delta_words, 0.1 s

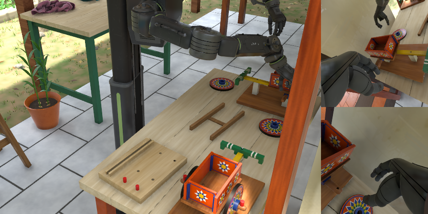R 497 710 1234, 5 100 7, 88 -1 -47, 42, tips 12 12 105, 20 67 106, 5 67 105, -9 34 55, -18 33 50. L 514 618 1592, -1 100 0, -37 0 93, 17, tips 13 -24 105, 20 -54 105, 5 -54 105, -8 -34 55, -17 -33 50. Base. Camera 872, 0 54 84, 100 0 0

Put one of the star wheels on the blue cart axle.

R left 33 down 57 near 25 tipnear 2 ccw 3 tipleft 3 open 1t500500500i500500500m500500500r500500499l500500500 L right 0 open 1t500500500m500500500r500500499l500500500 B500500500
